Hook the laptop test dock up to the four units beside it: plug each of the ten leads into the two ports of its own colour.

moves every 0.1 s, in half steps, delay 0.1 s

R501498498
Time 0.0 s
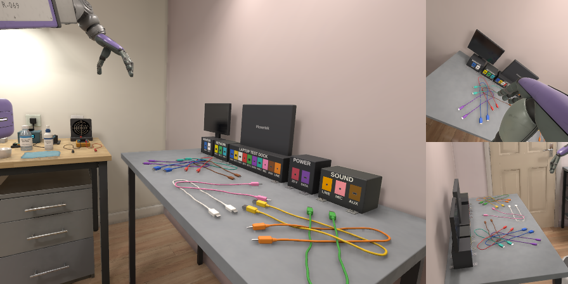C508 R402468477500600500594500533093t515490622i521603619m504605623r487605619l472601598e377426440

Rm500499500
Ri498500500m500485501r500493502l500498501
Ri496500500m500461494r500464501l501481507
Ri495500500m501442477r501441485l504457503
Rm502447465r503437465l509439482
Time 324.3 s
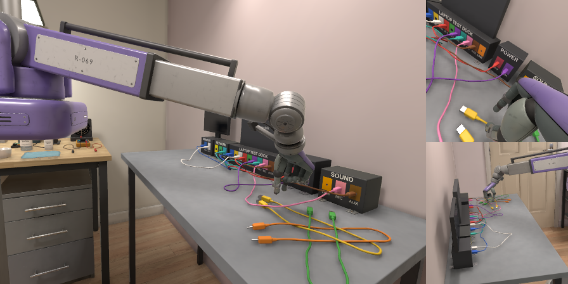C508 R545549391483598513576505565007t515529622i515566623m506536587r491531578l482532571e512494368

R474530526
R479530522500498500500
R485528517
R491524511
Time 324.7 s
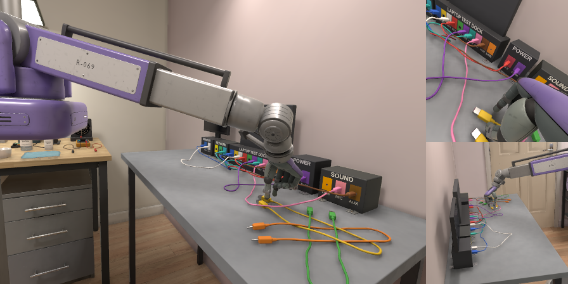C508 R541555396482598513574505567007t515529622i515566623m506536587r491531578l482532571e508499372

R494518506
R497508501
hold
Rt500503500i500496499
Rt500505500i501495499
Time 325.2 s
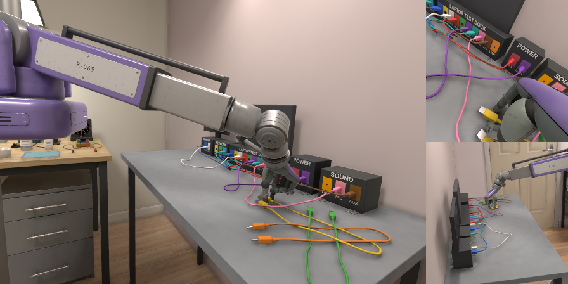C508 R540558397482598513574505567007t515529622i515566623m506536587r491531578l482532571e507502373

Ri500496499
R500502500t500505500i500502500
Rt500505500
Rt500505500i499504501
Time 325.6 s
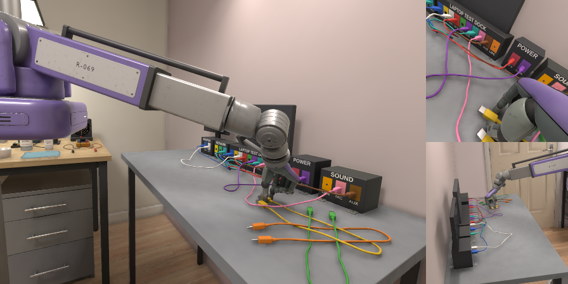C508 R540558397482598513574505567002t515532622i516562622m506536587r491531578l482532571e507502373

Rt500505500i499508501
Rt500506500
Rt500506499
Rt499506499
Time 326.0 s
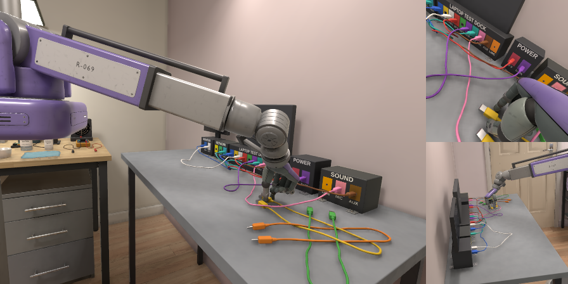C508 R540558397482598513574505567002t515535623i515569623m506536587r491531578l482532571e507501373

Rt499506499
hold
hold
Rt499504500
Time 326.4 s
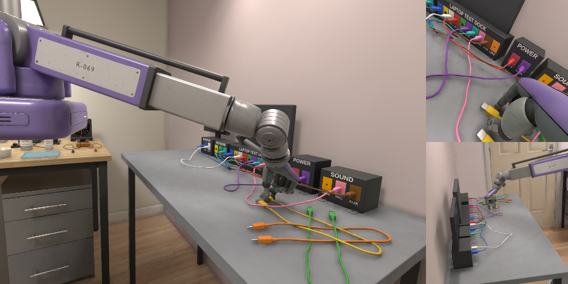C508 R540558397482598513574505567000t516539622i515571623m506537587r491531578l482532571e507501373

Rt500505498i501492499r500500499
Rt501515493i502482497m501498496r500499496l501500497
Rt503524488i504473493l502499496
Rt503525486i504474492m501498496r500499496
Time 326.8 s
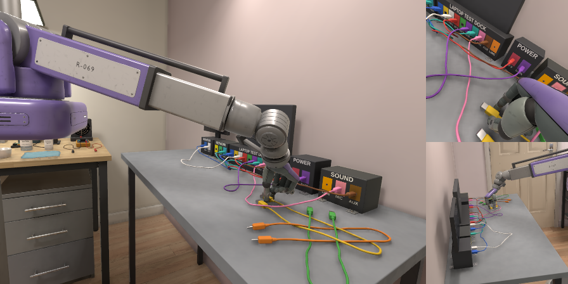C508 R540558397482598513574505567000t516541622i515566623m506537587r491531578l482532570e507502373

Rm500498496r500499496l502499496
Rt502524487m500498496r500499496l501499496
Rm500498496r500499496
Rm500498496r500499496l501499496
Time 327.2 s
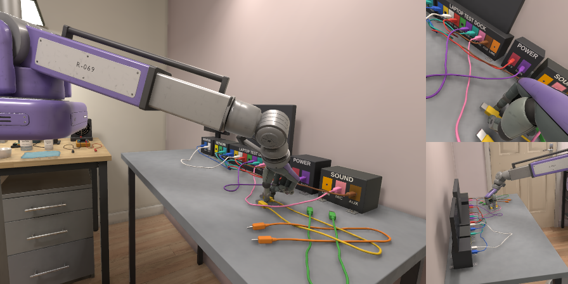C508 R540558397482598513574505567000t516541621i515565623m506536584r492530573l483531564e507502373

Rt502523488m500498496r500499496l501500496
R498498499
R495486504500502500500m500499496r500499496
R489472510500506500500t502521490i504480494m500499496r500499496l500501498
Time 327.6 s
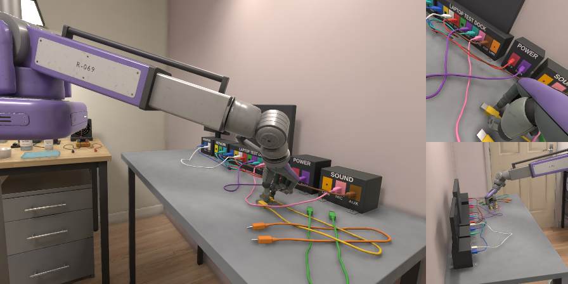C508 R540558397482598513574505567000t516541621i515565623m506534581r492529569l484530559e507502373

R478466524501516498500t501514494i502488497m501499496r500500496
R468470536501528498500t500511496i501491498m501499496l500501498
R465476549501538498500t500510496m500499496r500500497
R468480555500544500500t501513494i502486497m500499496r500500497
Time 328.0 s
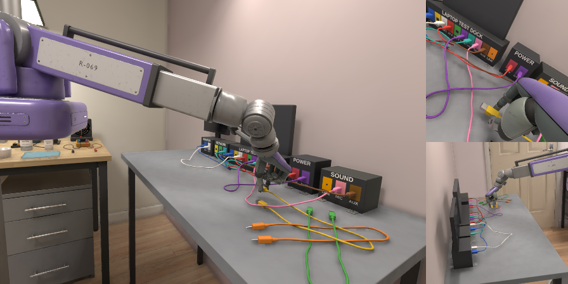C508 R536552402485598515583504556000t516541621i515566623m507534577r492528566l483531557e500497378

R475484560500546500500t502516493i503484496m500499496
R481486561499548497500t502518491i503481495m500499496r500501498
R487488563499548497500t503520491i503478494m500499496
R490490565500548500500t503522489i503476493m500499496
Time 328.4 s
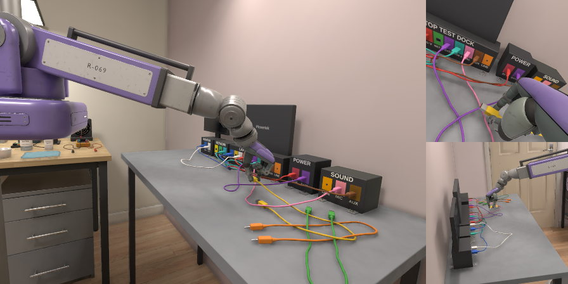C508 R531549415492598519597503526000t515542621i516566623m507533573r492528564l483531556e487494392

R489492566502548501500t504523488i504475492
R486492567500548500500
R482492571500548500500
R476490572501548498500
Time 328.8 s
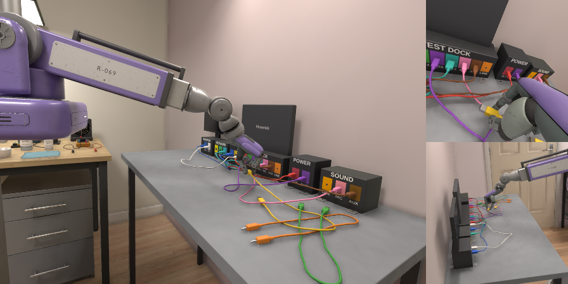C508 R529548428498598520600504493000t515542621i518565623m507533571r492529564l483531556e479492410

R469490573501548498500
R463490571500548500500
R456492574500548500500
R447492580503548499500t507523488i501475492
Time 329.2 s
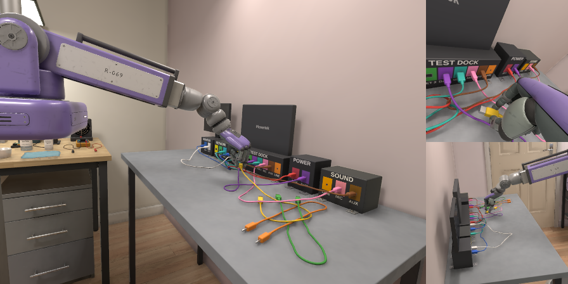C508 R523546443505598520592503460000t514542621i519565623m507533570r492529564l483531556e472490429

R429492590503544499500
R415494598502538501500
R407496600499526502500
R405498596501518503500
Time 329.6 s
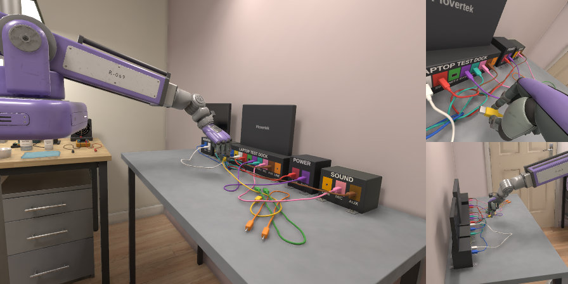C508 R509545462512598518577502436000t514542621i520565623m507533570r492529564l483531556e461490451

R400500593t508522488
R396500591
R393500589
R394502587501498503500
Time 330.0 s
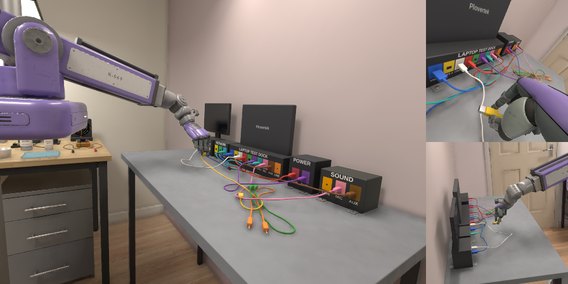C508 R489545481513598517573502431000t516543621i520565623m507532570r492529564l483531556e446490469

R393502584501496503500
R390502582502494504500t508522489i500474491
R386502577502492504500
R383502573501490503500
